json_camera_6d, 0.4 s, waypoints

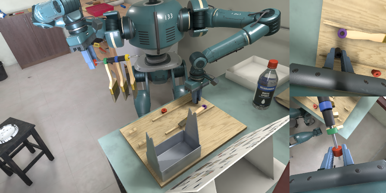R -186 -120 720, 25 79 55, -17 60 -78, 23. L 250 14 959, 13 79 60, -83 41 -37, 17. Base. Camera 1433, -13 -79 -61
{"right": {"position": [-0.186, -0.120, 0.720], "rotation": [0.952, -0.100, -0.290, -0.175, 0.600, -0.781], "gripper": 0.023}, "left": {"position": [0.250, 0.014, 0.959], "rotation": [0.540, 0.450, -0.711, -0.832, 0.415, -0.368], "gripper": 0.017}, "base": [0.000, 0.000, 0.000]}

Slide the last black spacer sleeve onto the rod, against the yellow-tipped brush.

{"right": {"position": [-0.186, -0.120, 0.720], "rotation": [0.951, -0.104, -0.293, -0.175, 0.600, -0.781], "gripper": 0.000}, "left": {"position": [0.188, -0.031, 0.869], "rotation": [0.412, 0.614, -0.673, -0.874, 0.058, -0.482], "gripper": 0.001}, "base": [0.000, 0.000, 0.000]}
